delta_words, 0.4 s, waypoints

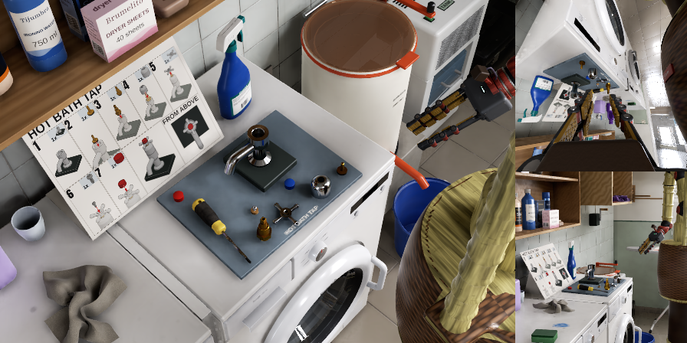R 302 1086 916, -79 59 -16, 25 8 -96, 35. Camera 1296, -4 79 61, 100 5 0

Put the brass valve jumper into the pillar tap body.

R left 9 down 24 near 13 tipaway 6 ccw 22 tipright 13
